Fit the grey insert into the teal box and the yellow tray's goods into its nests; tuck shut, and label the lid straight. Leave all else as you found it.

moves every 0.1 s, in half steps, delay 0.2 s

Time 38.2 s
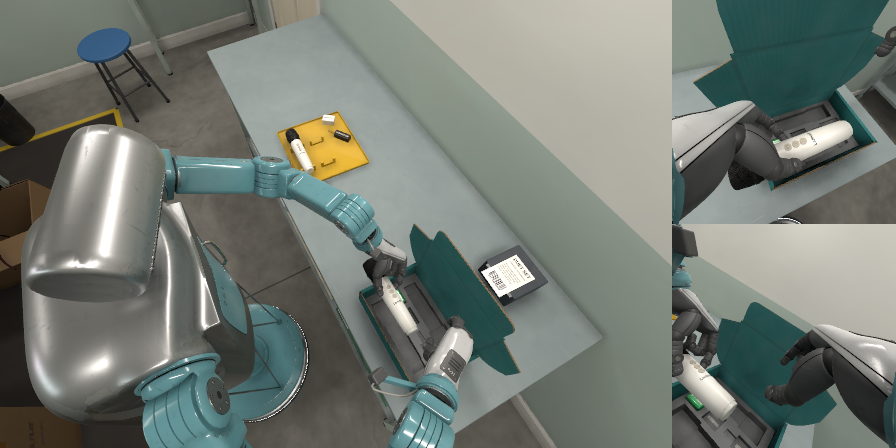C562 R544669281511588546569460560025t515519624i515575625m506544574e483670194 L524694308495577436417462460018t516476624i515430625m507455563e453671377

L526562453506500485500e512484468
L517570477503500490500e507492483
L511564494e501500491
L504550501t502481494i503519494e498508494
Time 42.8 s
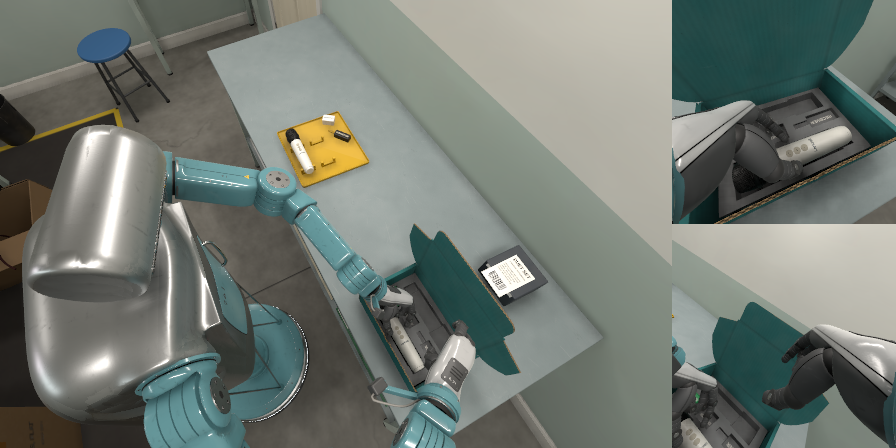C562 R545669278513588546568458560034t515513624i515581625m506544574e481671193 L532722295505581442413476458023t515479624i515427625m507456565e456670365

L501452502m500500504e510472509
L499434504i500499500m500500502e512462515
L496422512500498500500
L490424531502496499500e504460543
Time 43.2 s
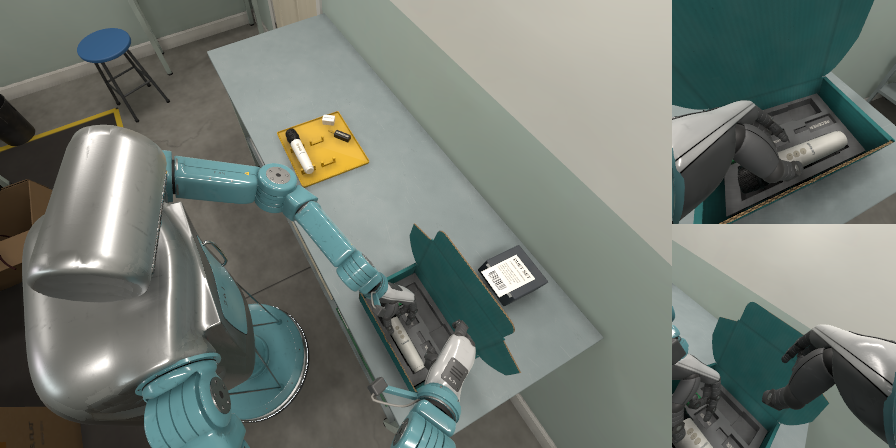C562 R545669278513588547568458560034t515513624i515581625m506544574e481671193 L532716295505581442413476458023t515480624i515427625m507457573e457667366

R501500502 L484438552502492499500e498462560
L479458579501488497500m500500501e484476577
L473474598501486497500e471490588
L470484608501486497500e462496592
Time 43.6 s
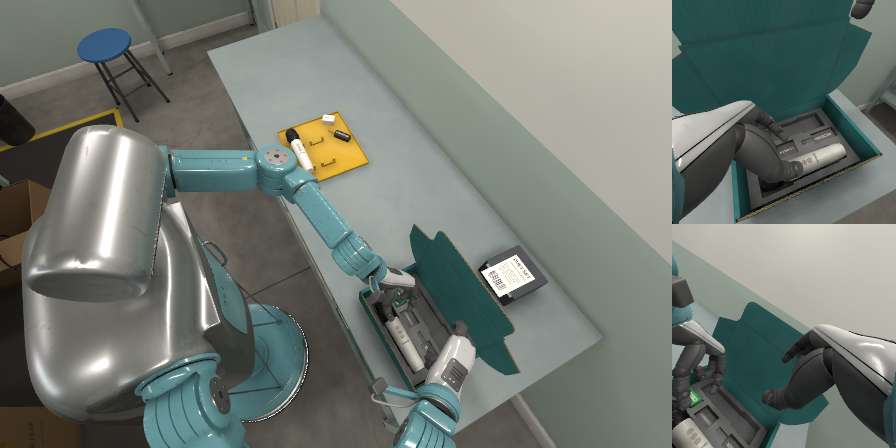C562 R545669278513587547568458560034t515513624i515581625m506544574e481671193 L530701301508582443414477455024t515480624i515426625m507457574e458658375

R500500500 L470490610503486497500e457498589
L469494612503484497500e451498585
L469494612503484497500e445496580
L469496612501486497500e439496574
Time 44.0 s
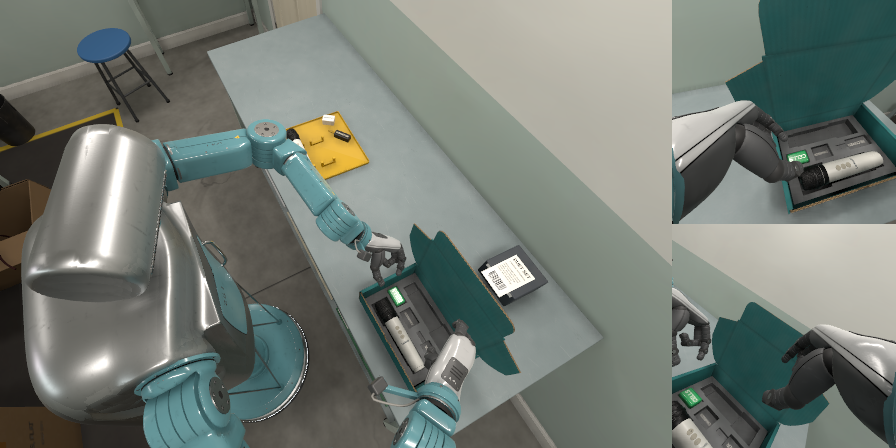C562 R545669279513587547568458560034t515513624i515581625m506544574e481671193 L525697323516582445419480446024t515480624i515426625m507457574e451657393

L468498610502486499500e437496568
L469500612504484499500e435496563
L471500612503484497500e431494558
L471500612503484497500e429492552
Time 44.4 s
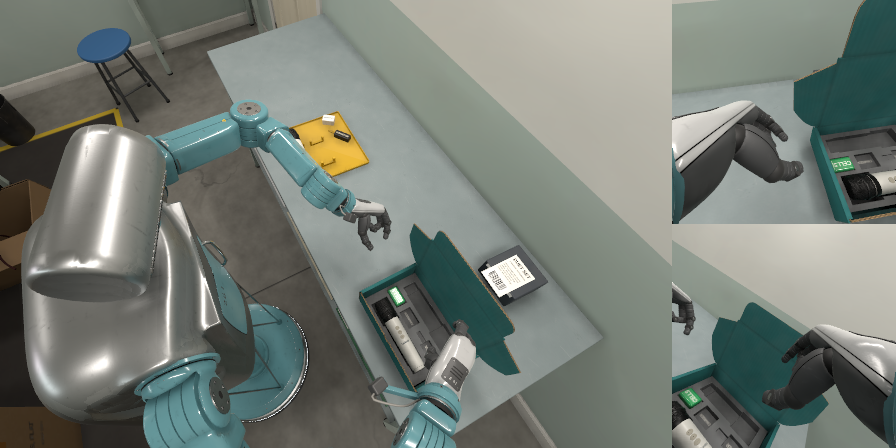C562 R545669279513587547568458560034t515513624i515581625m506544574e481671193 L519696347524582448425482437024t515480624i515426625m507457574e439656410

L468500610504484499500e426492549
L468502610504484499500e428494542
L471504612503484497500e428492536
L471504612503484497500
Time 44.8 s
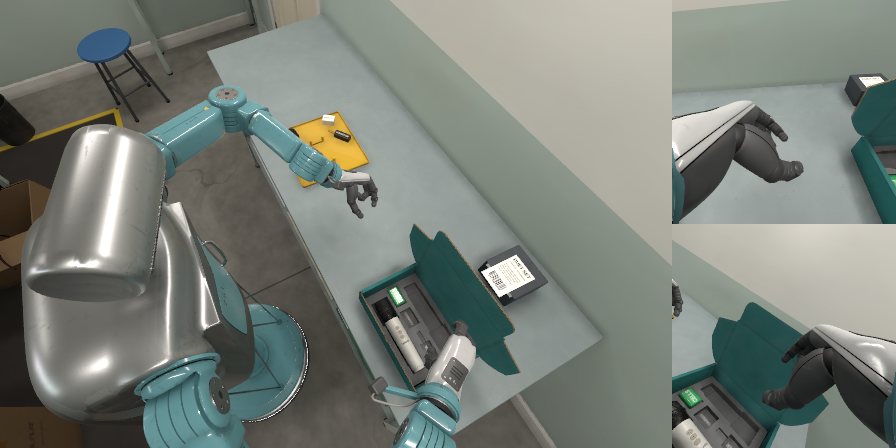C562 R545669279513587547568458560034t515513624i515581625m506544574e481671193 L513696370532583454432485428024t515480624i515426625m507457574e424655421

L469504612504484499500
L471506612504484499500
L471508612503484497500
L470508610503484497500e441488514
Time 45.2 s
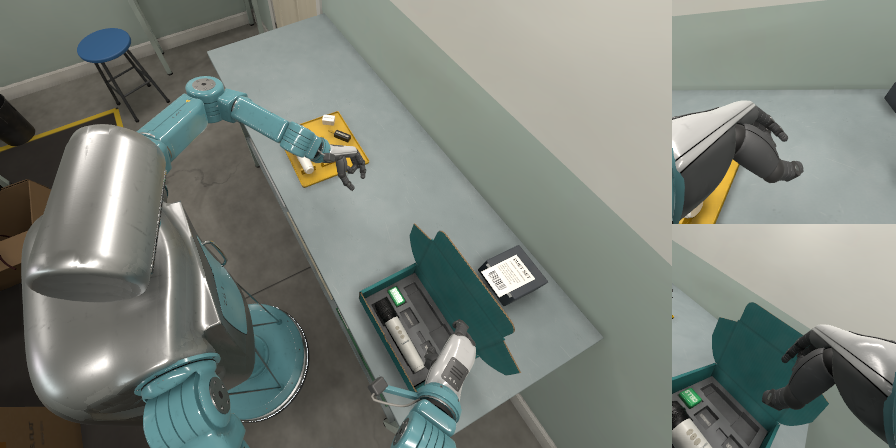C562 R545669279513587547568458560034t515513624i515581625m506544574e481671193 L507696394538583460441488420024t515480624i515426625m507457574e409654428

L469506612504484499500e451482511
L470508610504484499500
L470510610506484498500
L470512610506484498500
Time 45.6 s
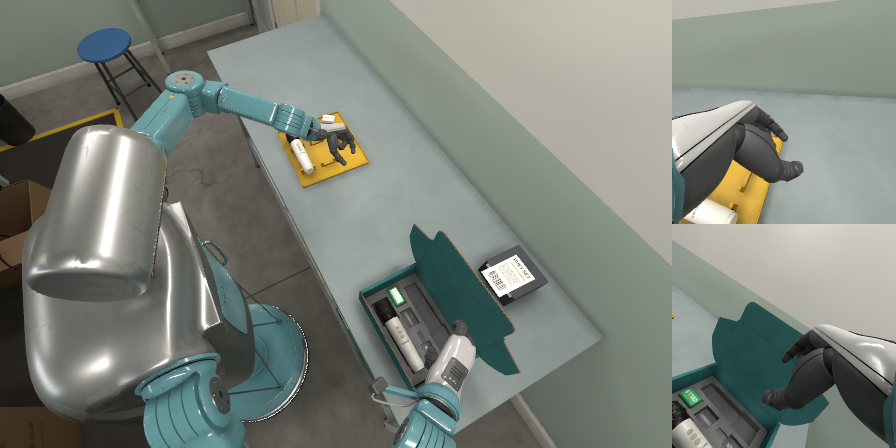C562 R545669279513588547568458560034t515513624i515581625m506544574e481671193 L501698418544583466450491414024t515480624i515426625m507457574e397651431

L471512612504484499500
L470514610504484499500
L470514610504484499500
L470516610504484499500e492496501
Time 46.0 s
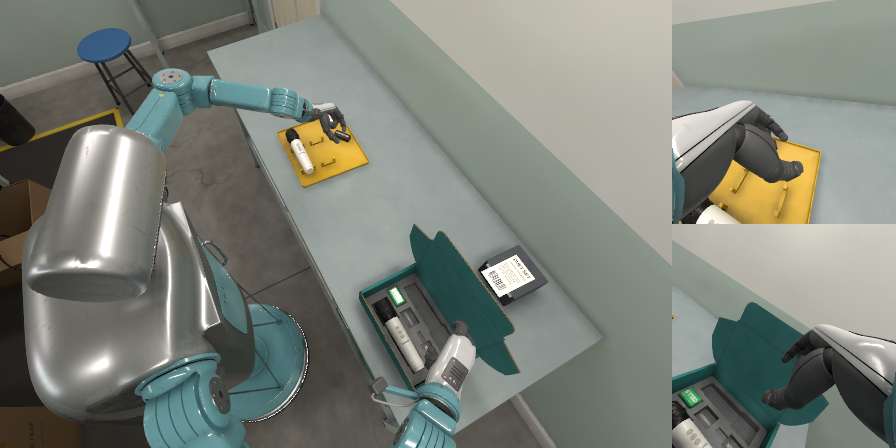C562 R545669279513588547568458560034t515513624i515581625m506544574e481671193 L495700441548584474460494408024t515480624i515426625m507457574e389651431

L470520610506484498500e500498500
L471520607506484498500
L473526600504486499500
L478534582504488499500
